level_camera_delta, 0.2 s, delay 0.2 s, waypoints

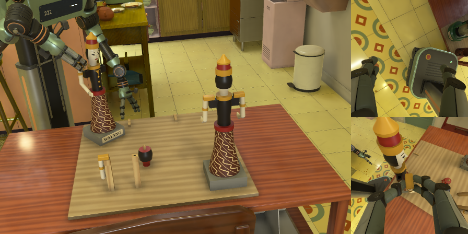R -338 432 1230, 51 75 42, 63 1 -78, 10, tips 0 -14 146, 12 13 146, -12 13 146. L -312 993 1974, 16 95 -27, -42 -19 -89, 126, tips 0 75 145, 12 -74 147, -12 -74 147. Base. Camera 1571, -3 46 89, 100 6 0

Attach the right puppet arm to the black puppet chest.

R500500502501500500490t500514494i500488495m500489496 L499500500 B500499500
